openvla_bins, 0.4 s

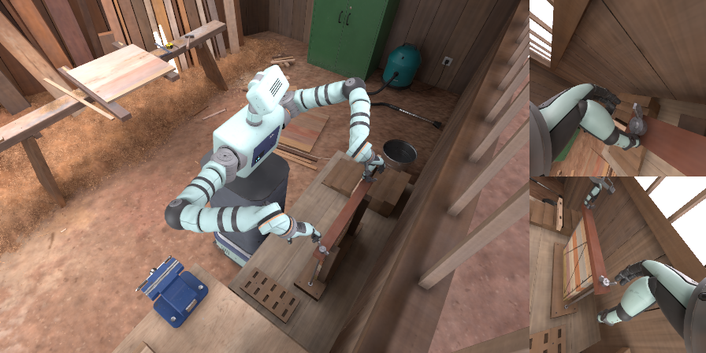R 117 198 914, 5 63 78, 99 -13 4, 61, tips 12 2 104, 18 76 106, 4 77 105. L 438 -12 1183, 5 62 79, -92 33 -20, 64, tips 14 0 104, 18 -77 106, 3 -77 105. Base. Camera 1286, 0 -64 -77

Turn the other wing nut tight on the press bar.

128 128 128 128 128 128 194 128 128 128 128 128 128 128 128 128 130 126 128 128 128 128 159 136 135 129 128 138 128 128 140 128 128 128 128
